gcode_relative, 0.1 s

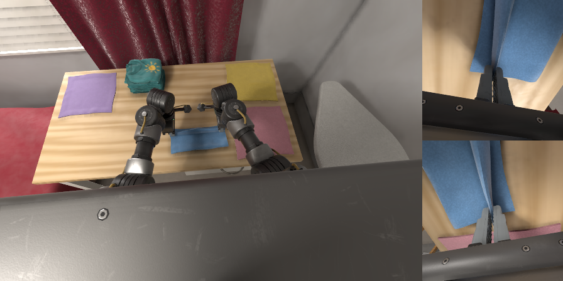R 487 -87 882, -10 0 -100, 100 0 -10, 5. L 486 130 882, -10 0 -100, -100 0 10, 4. Base. Camera 110 -5 1616, 40 -4 -91, -9 -100 0

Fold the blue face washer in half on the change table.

T1 G91 G1 X3.5 Y0.5 Z0.4 A0.0 B-0.8 C0.0 S17.5
T2 G91 G1 X3.3 Y-0.6 Z0.1 A-0.1 B-0.5 C0.0 S17.1
